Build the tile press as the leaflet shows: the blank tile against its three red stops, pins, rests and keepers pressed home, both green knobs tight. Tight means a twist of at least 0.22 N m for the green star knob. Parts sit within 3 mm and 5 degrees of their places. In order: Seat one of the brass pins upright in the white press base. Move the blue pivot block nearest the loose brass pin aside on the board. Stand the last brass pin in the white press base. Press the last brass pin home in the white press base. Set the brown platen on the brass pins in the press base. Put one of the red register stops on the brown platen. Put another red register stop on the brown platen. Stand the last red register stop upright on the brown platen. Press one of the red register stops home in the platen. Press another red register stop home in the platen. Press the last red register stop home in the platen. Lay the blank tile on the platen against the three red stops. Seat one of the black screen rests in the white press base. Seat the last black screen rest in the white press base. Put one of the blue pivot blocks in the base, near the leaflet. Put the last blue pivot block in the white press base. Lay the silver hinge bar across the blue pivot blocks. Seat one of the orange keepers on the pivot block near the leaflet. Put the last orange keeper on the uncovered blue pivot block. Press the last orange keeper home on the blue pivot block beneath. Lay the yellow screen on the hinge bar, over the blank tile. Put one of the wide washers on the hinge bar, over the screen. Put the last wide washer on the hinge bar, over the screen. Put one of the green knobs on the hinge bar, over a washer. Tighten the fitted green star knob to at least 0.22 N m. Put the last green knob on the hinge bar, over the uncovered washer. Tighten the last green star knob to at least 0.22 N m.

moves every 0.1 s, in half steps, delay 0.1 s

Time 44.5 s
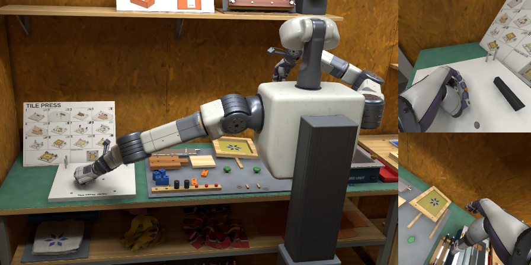C521 R591607709500600500483500599096t515488623i521606624m504606625r487607622l472604602e668590659 L383704653486581557599505516002t518466606i520444608m507455563r490457556l478458551e449627566

L500498500t500505500m500502507r500502506l501502505
L500498500t499500500m500502507r500501504l500501504
Lt500497500i498499500m499500506r500501503l500501503
Lm499500505r500500502l500500502
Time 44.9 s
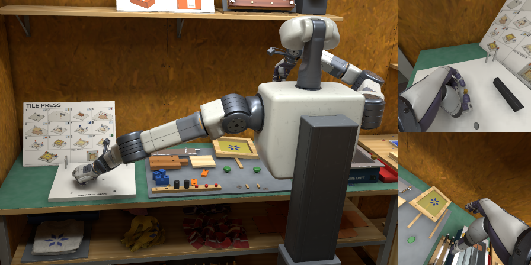C521 R591607709500600500483500599096t515488623i521606624m504606625r487607622l472604602e668590659 L383703653486581557599505516011t518472606i519436608m507457569r490459561l479460555e449626566

hold
Lr500500502l500500502
L500494500r500500502l500500502
L500484500r500500502
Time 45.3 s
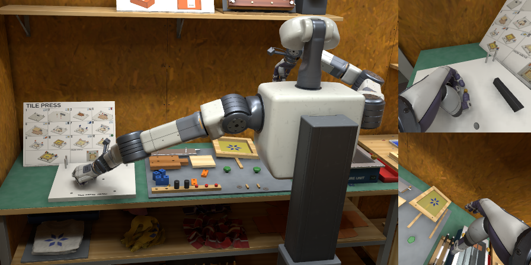C521 R591607709500600500483500599096t515488623i521606624m504606625r487607622l472604602e668590659 L383703653486581557599505516008t518469607i518436608m506457574r490459563l478460557e449626566

L503474501497500499500r500500502l501500502e489474497
L505472502493500499500
L507476501490500498500r500501501
L510484502489500497500r500501501
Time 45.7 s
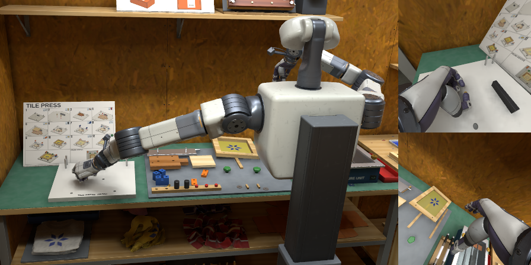C521 R591607709500600500483500599096t515488623i521606624m504606625r487607622l472604602e668590659 L384698653486583555599505516008t518469607i518436608m506457574r490459565l479460559e447623565

L507490501492500497500
hold
L502500499
hold
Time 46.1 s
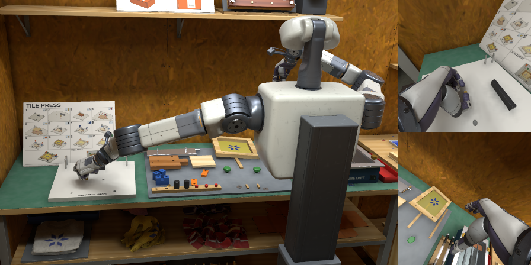C521 R591607709500600500483500599096t515488623i521606624m504606625r487607622l472604602e668590659 L385697653488585551599505516008t518469607i518436608m506457574r490460566l479460560e446621565

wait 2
Lt500503504i499496505m500500504
Lt500514514i499484515m499495522
Lt501530517i501470516m499473543
Lt499534512i503466509m499448545
Lt499527504i505479502m501447528
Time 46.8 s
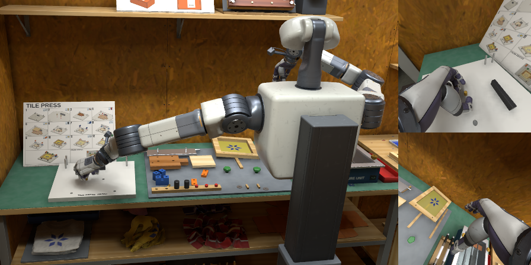C521 R591607709500600500483500599096t515488623i521606624m504606625r487607622l472604602e668590659 L385697653488585551599505516033t518483620i517418623m505452598r490460566l479460560e446620565

Lt497514499i505489499m501462508
Lt498507498i504496499m501482500
Lt498503499
hold
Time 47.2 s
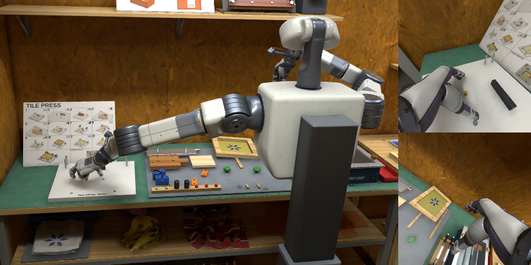C521 R591607709500600500483500599096t515488623i521606624m504606625r487607622l472604602e668590659 L385697653488585551599505516096t516510623i523395624m506397625r490460566l479460560e446621565

hold
hold
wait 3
L523488501495500498500t500484501i500510500m500512500
L549478503489502497500
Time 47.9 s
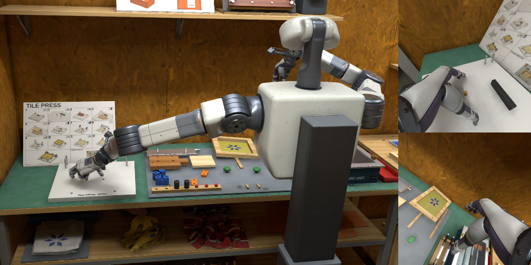C521 R591607709500600500483500599096t515488623i521606624m504606625r487607622l472604602e668590659 L385697653488585551599505516096t515512623i523398626m506394625r490460566l479460560e446621565

L582470504485502497500t500486501m500512500
L601470503480502497500
L615474503477500494500i500503500m501505500
L618480505477500494500t500495500i500501500m500501500
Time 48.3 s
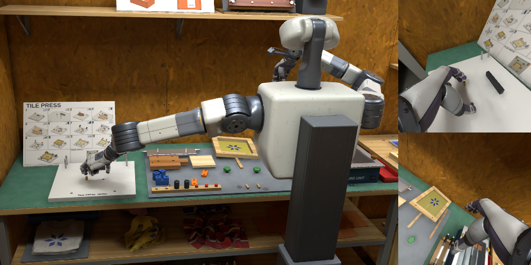C521 R591607709500600500483500599096t515488623i521606624m504606625r487607622l472604602e668590659 L398692653489590543599504515072t515496625i523408626m506408625r490460566l479460560e445616562

L621486506477502494500t501488500i500504501m500503500r500499498l500500498
L621490506477502494500t500498500i500501500r500499500l500501500
L623492505476502492500t500504500e508520532
L621496506476500492500r500500501e512528539
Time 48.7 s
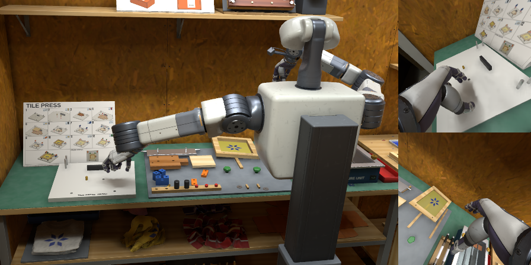C521 R591607709500600500483500599096t515488623i521606624m504606625r487607622l472604602e668590659 L421689653493595529599503514061t515488625i523411626m506411625r490459565l479461559e445617564

L621498506477500494500e516534548
L621502506477502494500
L618504505477502494500
L611508505477502494500
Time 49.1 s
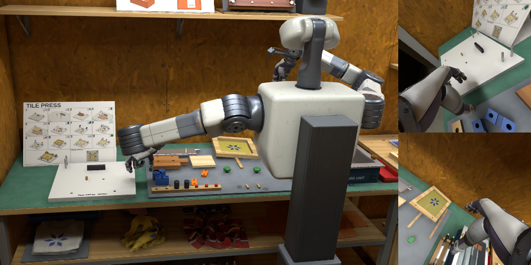C521 R591607709500600500483500599096t515488623i521606624m504606625r487607622l472604602e668590659 L445689653496599514599502513068t515494625i523411626m506411625r490459566l479461559e448623573

L590510504482500496500
L565512504486500496500
L535508502492500497500
hold
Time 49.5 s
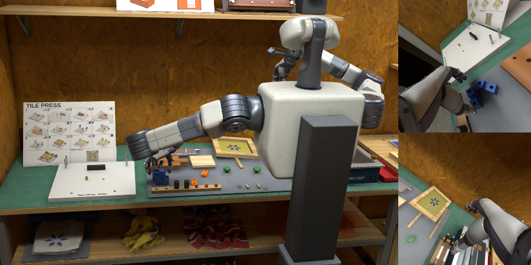C521 R591607709500600500483500599096t515488623i521606624m504606625r487607622l472604602e668590659 L463690654499600502599500513068t515494625i523411626m506411625r490459566l479461559e454631582

hold
hold
hold
hold
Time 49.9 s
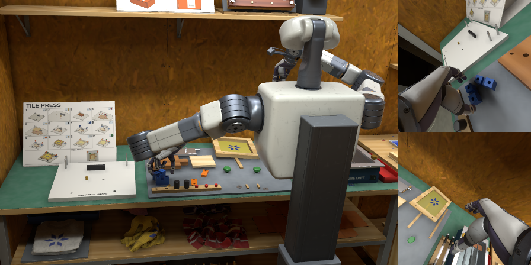C521 R591607709500600500483500599096t515488623i521606624m504606625r487607622l472604602e668590659 L465691654500600500599500512068t515494625i523411626m506411625r490459566l479461559e454632583

L500512500
L498524501
L497530499
L498526501
